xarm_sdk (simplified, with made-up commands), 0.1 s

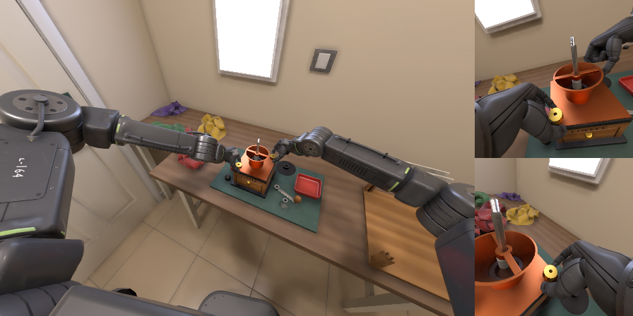R 609 -51 128, -8 42 -91, 99 16 -1, 18, tips 14 19 104, 13 61 105, 6 38 53, -8 34 49, -18 33 44. L 538 82 126, 0 -42 -91, -100 -3 2, 20, tips 13 -17 104, 13 -61 105, 6 -37 56, -8 -36 49, -19 -35 45. Base. Camera 134 14 573, 70 13 -70, 18 -98 0
right.set_servo_cartesian([608.8, -50.7, 127.5, -179.1, -25.1, 98.8])
right.set_gripper_position(191)
right.move_thumb(13.7, 18.5, 104.2)
right.move_index(12.9, 60.5, 105.2)
right.move_middle(5.7, 37.9, 52.5)
right.move_ring(-7.9, 34.0, 48.6)
right.move_little(-18.4, 33.4, 43.6)
left.set_servo_cartesian([538.1, 82.2, 126.5, 178.8, -24.8, -87.5])
left.set_gripper_position(206)
left.move_thumb(12.6, -16.9, 104.2)
left.move_index(13.2, -61.3, 105.5)
left.move_middle(5.5, -36.8, 56.3)
left.move_ring(-8.4, -35.8, 49.4)
left.move_little(-18.6, -34.7, 44.9)
base.move(0.0, 0.0, 0.0)

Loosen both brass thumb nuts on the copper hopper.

right.set_servo_cartesian([610.9, -50.4, 129.8, -180.0, -25.7, 78.5])
right.set_gripper_position(107)
right.move_thumb(12.7, 23.8, 104.2)
right.move_index(12.9, 57.2, 105.2)
right.move_middle(4.7, 36.1, 62.2)
right.move_ring(-7.9, 34.1, 55.4)
right.move_little(-17.4, 32.5, 49.9)
left.set_servo_cartesian([541.0, 82.9, 128.8, 179.6, -25.6, -108.1])
left.set_gripper_position(118)
left.move_thumb(12.6, -21.9, 104.2)
left.move_index(12.4, -56.3, 105.5)
left.move_middle(5.5, -37.0, 62.4)
left.move_ring(-8.4, -34.0, 55.2)
left.move_little(-17.6, -32.9, 50.0)
base.move(0.2, -0.1, 0.0)
